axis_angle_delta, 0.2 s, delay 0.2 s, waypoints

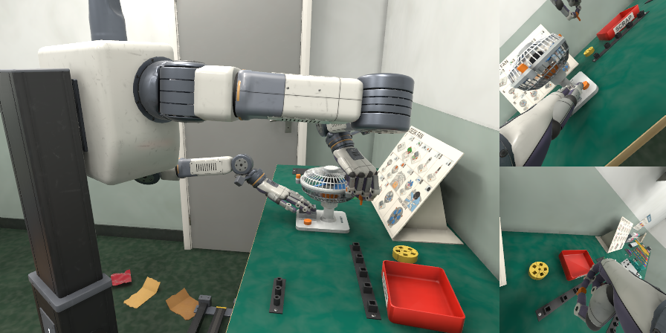R 450 -407 1026, -3 -7 -100, -40 -91 7, 2, tips 18 34 106, 19 58 108, 6 44 64, -10 41 57, -21 40 52. L 502 -126 872, 8 -16 -98, -39 90 -18, 31, tips 56 -104 74, 27 -143 97, 4 -155 100, -18 -145 97, -40 -122 85. Base. Camera -334 -716 1356, 72 63 -29, 65 -76 -1

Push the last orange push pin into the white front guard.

right position: 7.8 5.2 4.2; rotation: -0.04 -0.11 0.99 3.8; gripper: 0.0; thumb: 0.0 0.9 -0.4; index: 0.2 -1.0 -0.5; middle: 0.0 0.1 -0.2; ring: -0.1 0.2 -0.1; little: 0.0 0.1 -0.1
left position: -0.4 0.8 -3.1; rotation: 0.87 0.50 -0.05 9.2; gripper: 1.7; thumb: 0.0 0.0 0.0; index: -0.1 1.3 1.2; middle: 0.1 2.9 2.4; ring: 0.2 0.6 0.6; little: 0.0 -0.1 0.0
base: 0.0 0.0 0.0
